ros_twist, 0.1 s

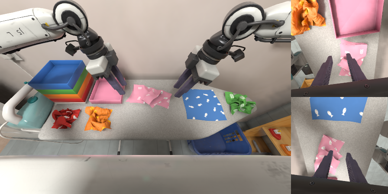R 409 -140 1016, 4 26 -96, -99 10 -1, 39. L 425 103 1016, -1 -27 -96, 100 -1 0, 42. Base. Head 0 55. Camera 142 0 1345, 57 0 -82, 0 -100 0

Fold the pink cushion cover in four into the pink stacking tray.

right_twist: {linear: {x: 0.003, y: 0.071, z: -0.037}, angular: {x: 0.07, y: -0.04, z: -0.62}}
right_gripper: {position: 0.035}
left_twist: {linear: {x: 0.025, y: -0.012, z: -0.035}, angular: {x: -0.08, y: 0.01, z: -0.12}}
left_gripper: {position: 0.038}
cmd_vel: {linear: {x: 0.000, y: 0.000}, angular: {z: 0.00}}
head: {pan: 0.00, tilt: 0.00}
